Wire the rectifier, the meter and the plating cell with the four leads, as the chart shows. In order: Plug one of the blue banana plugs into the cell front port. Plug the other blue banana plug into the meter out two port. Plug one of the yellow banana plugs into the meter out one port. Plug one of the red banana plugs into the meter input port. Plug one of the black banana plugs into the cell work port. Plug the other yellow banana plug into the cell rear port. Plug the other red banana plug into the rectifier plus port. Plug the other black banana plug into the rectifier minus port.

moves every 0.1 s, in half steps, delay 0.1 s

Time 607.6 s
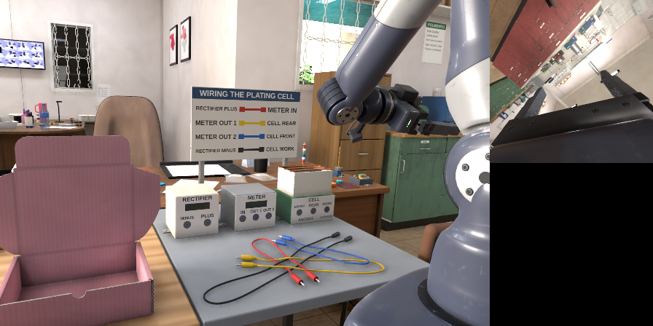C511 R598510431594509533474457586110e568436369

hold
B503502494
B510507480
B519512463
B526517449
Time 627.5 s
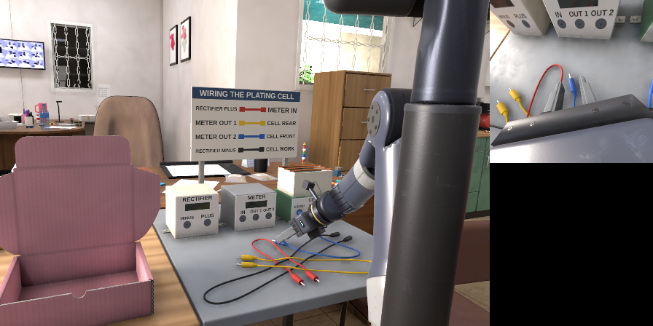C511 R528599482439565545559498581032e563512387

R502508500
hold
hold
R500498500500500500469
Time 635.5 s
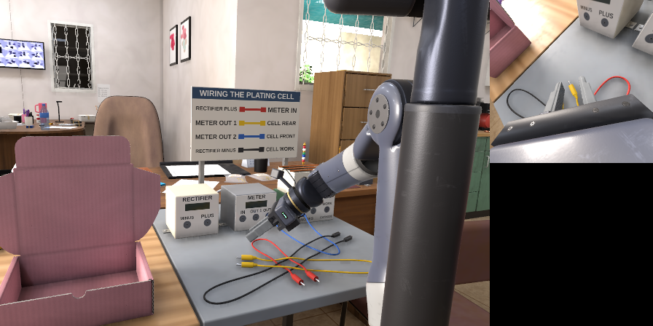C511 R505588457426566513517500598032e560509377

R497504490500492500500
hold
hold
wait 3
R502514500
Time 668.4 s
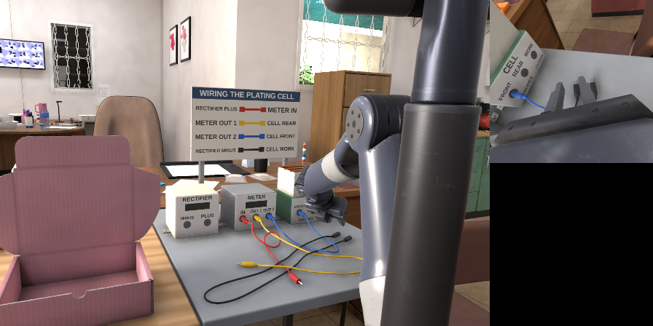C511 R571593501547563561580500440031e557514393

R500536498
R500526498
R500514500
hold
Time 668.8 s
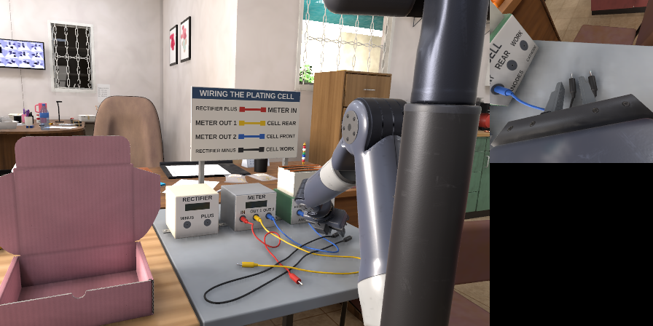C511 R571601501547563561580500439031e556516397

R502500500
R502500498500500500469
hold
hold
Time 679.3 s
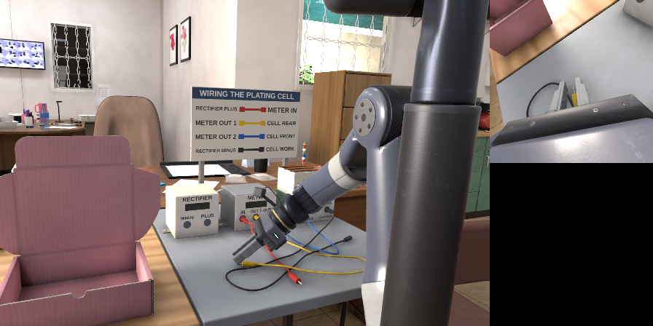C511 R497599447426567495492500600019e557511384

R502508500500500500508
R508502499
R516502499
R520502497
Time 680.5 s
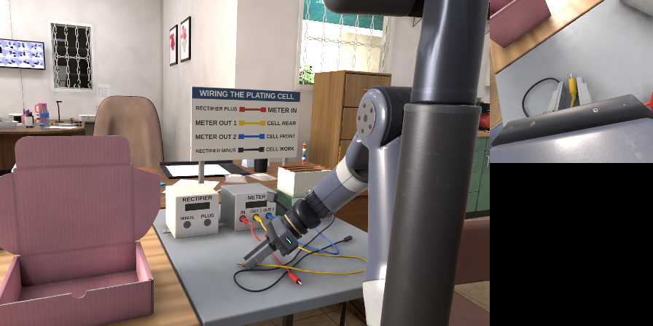C511 R504601447425566494492500600024e559511385

hold
R502502500502500498476
hold
hold
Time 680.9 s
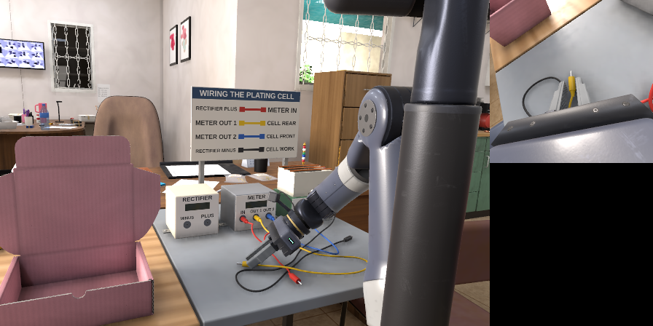C511 R505601447425566494492500600020e559511385

hold
hold
hold
R502492502
R502478502
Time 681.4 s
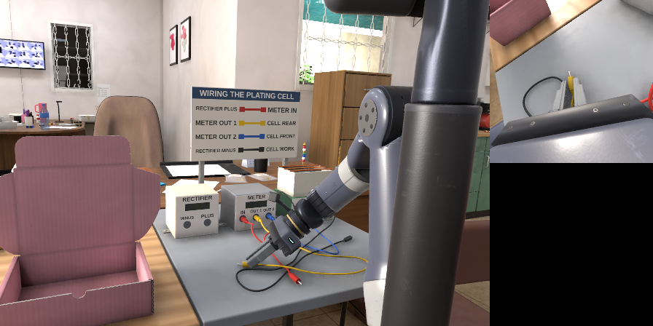C511 R505601447426567494492499600012e559511385

R506458506500504500500
R513446513500510500500
R526448530500520500500
R540456549500530500500
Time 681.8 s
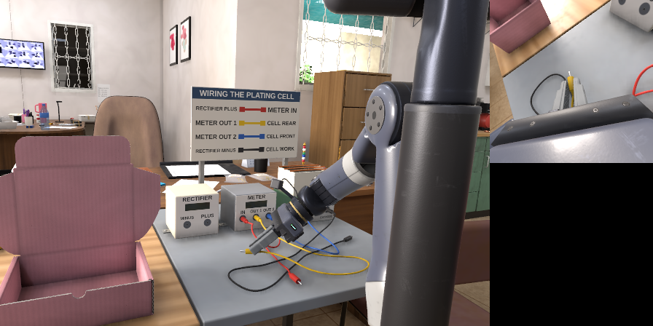C511 R507592449426567499497499600012e560510380

R553474566500536500500
R564490578500538500500
R570498583500538500500
R572500585500538500500
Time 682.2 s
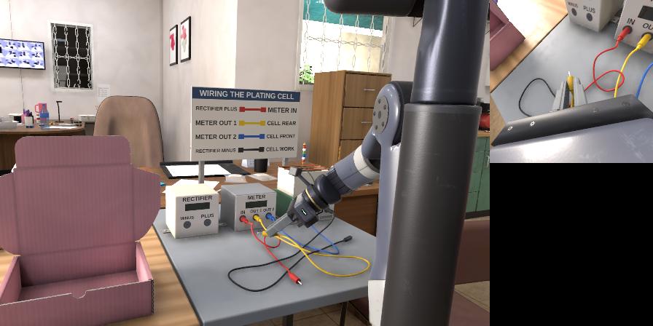C511 R520587465428567518524500597012e562510379

R570502585502538500500
R572502587502540500500
R572502585500540500500
R574502587500540500500
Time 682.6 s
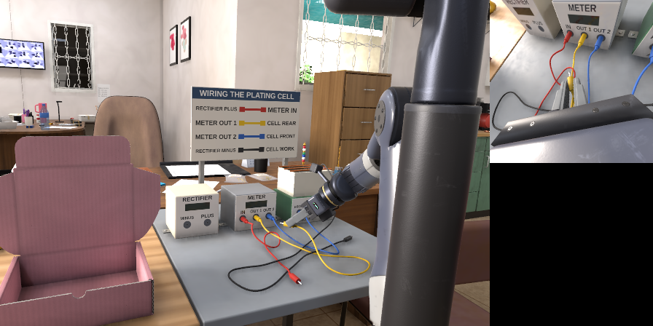C511 R535587484436566538551500586012e565511385

R572502587502540498500
R572504585502540498500
R572510583500540500500
R568514579500540500500
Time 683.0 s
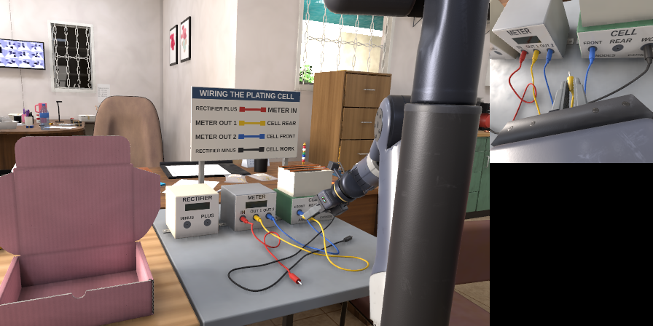C511 R549588500448567553571500570012e568514393

R557516572502536500500
R544516561502532498500
R529512548502524498500
R512506535500516500500
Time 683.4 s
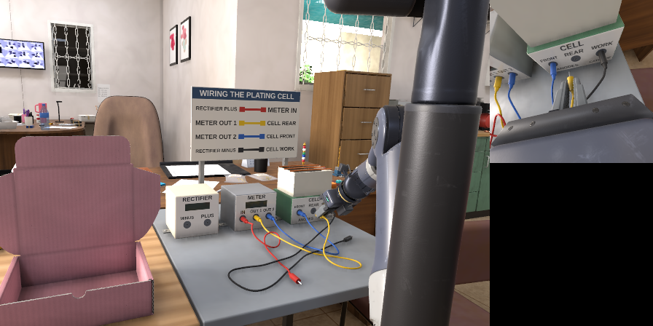C511 R561591516463566565587500549012e570518402

R502504524500508500500
R495500516
R495500510
R496498506
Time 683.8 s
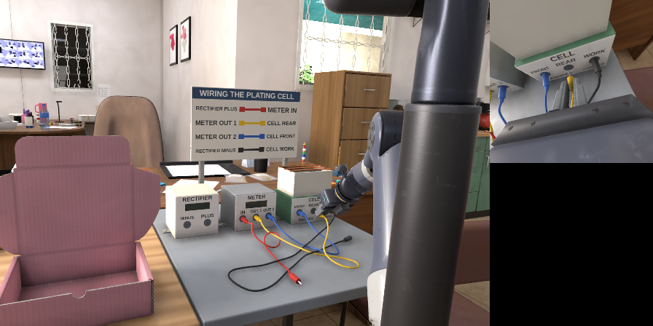C511 R563592522468566568591500542012e570520406

R498498502
hold
hold
R498498504500500498500
R497496510
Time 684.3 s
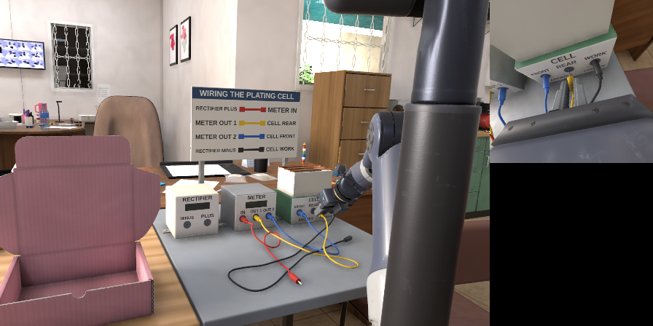C511 R562592523468566568591500542012e570521407

R497496510500500498500
R497498508
R495498508
R495498510
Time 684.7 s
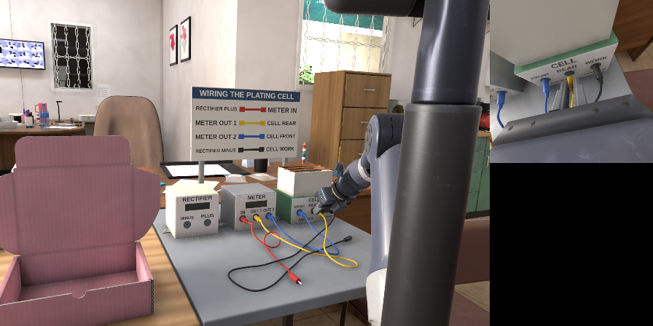C511 R561592525469567567591499542012e569522408

R493500515
R493498515
R491500517
R489500521
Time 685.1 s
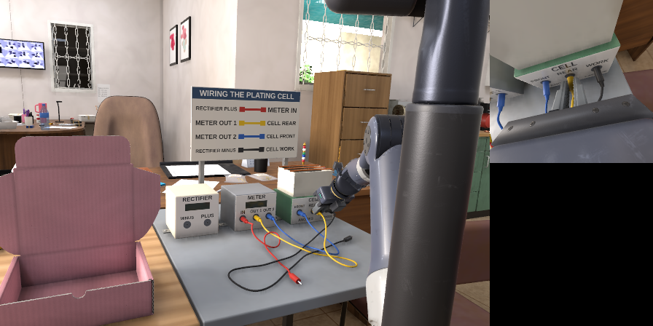C511 R561592527469568567591499543012e569523410

R490498525
R491498521
hold
hold
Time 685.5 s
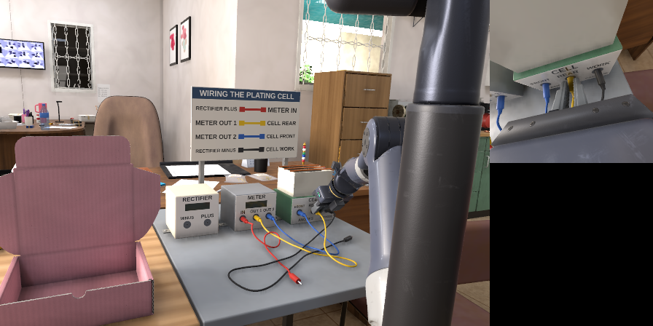C511 R560592528469569566591499543012e569524411

R491498519
hold
R491498517
R495498510
R498498502
R500498500
R502496496
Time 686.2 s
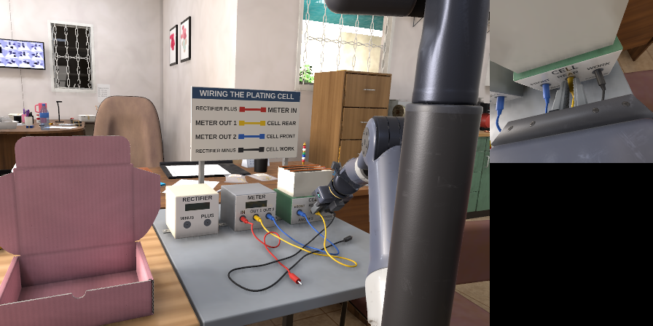C511 R560592528470568567591499542012e569523411

hold
hold
R500496496500500500510
hold
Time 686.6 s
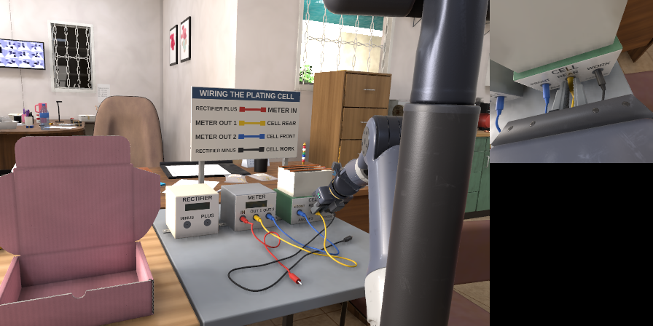C511 R560592528469567568591499542012e569523410

hold
hold
hold
hold
R502492496500500500513
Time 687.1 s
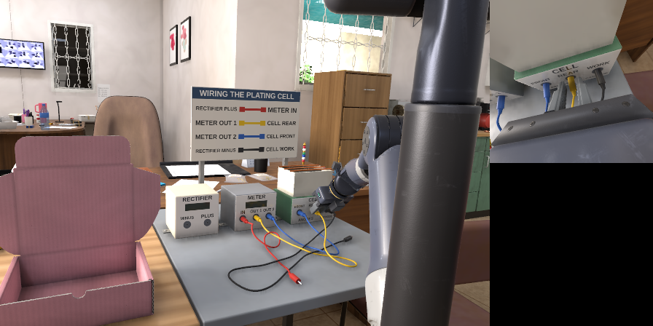C511 R560592528469567568591499542022e569523410

R503484492
R507470483500498500500
R508462475500494500500
R504462468500484500500
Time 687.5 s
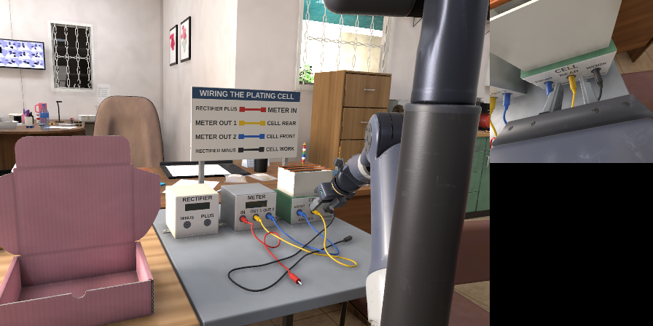C511 R561587525469567567590499543035e569521408

R497468462498474500500
R491482461496466498500
R485492459496462498500
R483500457496464498500
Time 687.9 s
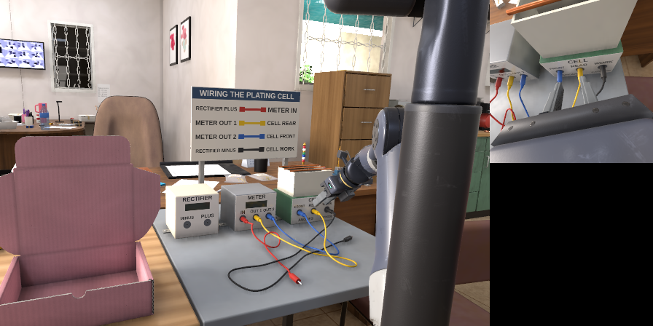C511 R560582517456569558579499561035e571519404

R483500455496462498500
R483500455498462498500
R483502455498462498500
R483502455496462496500
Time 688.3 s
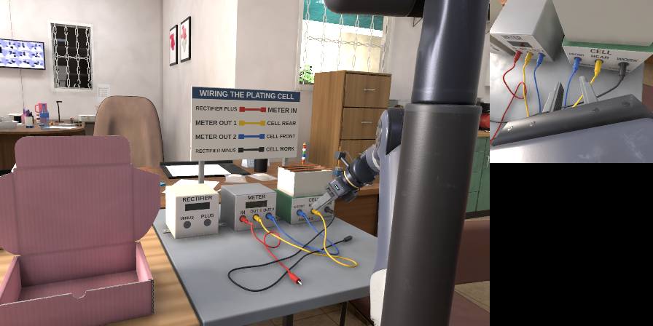C511 R557582509445571545562499578035e572519403

R483500455496462496500
R483500455498464498500
R483500455498464498500
R483502455498462496500
